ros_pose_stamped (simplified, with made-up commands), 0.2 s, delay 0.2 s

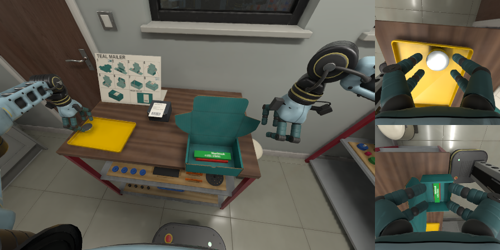R 418 -224 953, -3 10 -99, -100 1 3, 34, tips 19 -25 109, 19 25 110, -19 25 109, -19 -25 110. L 515 561 798, 0 0 -100, 100 3 0, 55, tips 19 35 131, 19 -36 131, -19 -35 131, -19 36 131. Base. Head 6 49. Camera 131 9 1289, 66 7 -75, 10 -99 0
right_pose: {position: {x: 0.4184, y: -0.2239, z: 0.9530}, orientation: {x: -0.703, y: 0.710, z: 0.047, w: 0.026}}
right_gripper: {position: 0.0336}
right_thumb: {thumb_x: 0.0186, thumb_y: -0.0248, thumb_z: 0.1094}
right_index: {index_x: 0.0186, index_y: 0.0250, index_z: 0.1098}
right_middle: {middle_x: -0.0186, middle_y: 0.0245, middle_z: 0.1093}
right_ring: {ring_x: -0.0186, ring_y: -0.0246, ring_z: 0.1095}
left_pose: {position: {x: 0.5153, y: 0.5612, z: 0.7981}, orientation: {x: 0.696, y: 0.718, z: 0.001, w: 0.002}}
left_gripper: {position: 0.0547}
left_thumb: {thumb_x: 0.0186, thumb_y: 0.0352, thumb_z: 0.1308}
left_index: {index_x: 0.0186, index_y: -0.0357, index_z: 0.1311}
left_middle: {middle_x: -0.0186, middle_y: -0.0354, middle_z: 0.1311}
left_ring: {ring_x: -0.0186, ring_y: 0.0356, ring_z: 0.1308}
base: {forward: 0.0000, left: 0.0000, turn_left: 0.000}
head: {pan: 0.101, tilt: 0.849}

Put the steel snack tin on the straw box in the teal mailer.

right_pose: {position: {x: 0.4186, y: -0.2239, z: 0.9529}, orientation: {x: -0.703, y: 0.710, z: 0.048, w: 0.026}}
right_gripper: {position: 0.0335}
right_thumb: {thumb_x: 0.0186, thumb_y: -0.0249, thumb_z: 0.1101}
right_index: {index_x: 0.0186, index_y: 0.0249, index_z: 0.1099}
right_middle: {middle_x: -0.0186, middle_y: 0.0252, middle_z: 0.1095}
right_ring: {ring_x: -0.0186, ring_y: -0.0249, ring_z: 0.1096}
left_pose: {position: {x: 0.5168, y: 0.5630, z: 0.7706}, orientation: {x: 0.694, y: 0.720, z: 0.003, w: 0.002}}
left_gripper: {position: 0.0557}
left_thumb: {thumb_x: 0.0186, thumb_y: 0.0359, thumb_z: 0.1307}
left_index: {index_x: 0.0186, index_y: -0.0362, index_z: 0.1311}
left_middle: {middle_x: -0.0186, middle_y: -0.0363, middle_z: 0.1311}
left_ring: {ring_x: -0.0186, ring_y: 0.0360, ring_z: 0.1308}
base: {forward: -0.0001, left: -0.0002, turn_left: 0.000}
